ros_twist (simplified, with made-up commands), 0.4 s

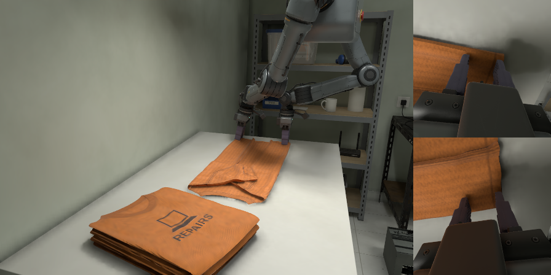R 183 -148 29, 0 0 -100, 15 -99 0, 43. L 407 -112 31, 21 3 -98, 15 -99 0, 43. Base. Camera -188 1382 459, 45 -86 -26, -89 -46 1

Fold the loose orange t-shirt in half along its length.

right_twist: {linear: {x: -0.001, y: 0.001, z: -0.012}, angular: {x: 0.00, y: 0.00, z: 0.00}}
right_gripper: {position: 0.043}
left_twist: {linear: {x: 0.000, y: 0.000, z: -0.009}, angular: {x: 0.00, y: 0.00, z: 0.00}}
left_gripper: {position: 0.042}
cmd_vel: {linear: {x: 0.000, y: 0.000}, angular: {z: 0.000}}
